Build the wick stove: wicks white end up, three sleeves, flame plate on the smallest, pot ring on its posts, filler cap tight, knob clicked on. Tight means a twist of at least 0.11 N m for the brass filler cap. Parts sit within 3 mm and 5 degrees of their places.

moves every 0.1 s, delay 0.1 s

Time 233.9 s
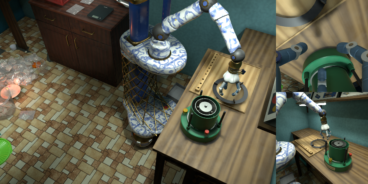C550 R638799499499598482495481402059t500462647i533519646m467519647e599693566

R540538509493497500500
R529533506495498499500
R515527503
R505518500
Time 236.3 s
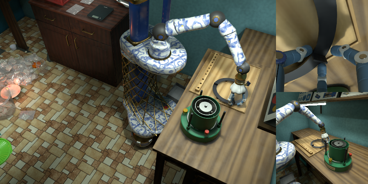C550 R656829502499596473498473404036t500472646i522513646m479512647e615717567

Ri496498500m504497500
Ri496498500m504497500
Ri496498500m502499500
Ri496497501m500500499
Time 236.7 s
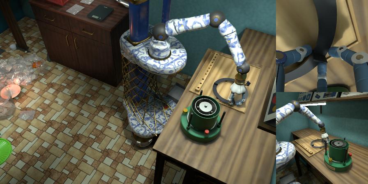C550 R656829502499596473498473404030t500471647i518511646m483510647e615717567

Rm499500500
Rt500501499i500499499m502499499
Rt500509497i491494494m511493495
Rt500518493i480488487m522487487
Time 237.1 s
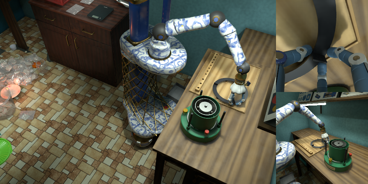C550 R656829502499596473498473404028t500472646i516510647m483510647e615717567

Rt500527487i471482477m530482477
Rt500528485i474483478m526482478
Ri477483480m522482481
Rm521482481
R500498500i479482481m520481481
R500492500
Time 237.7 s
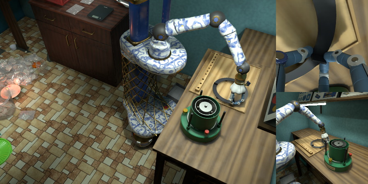C550 R656829502499596472498472404015t500475646i507508643m494508643e615717568

R500484500
R499478499
R497473499
R496469498t500527486i479481481m519480481
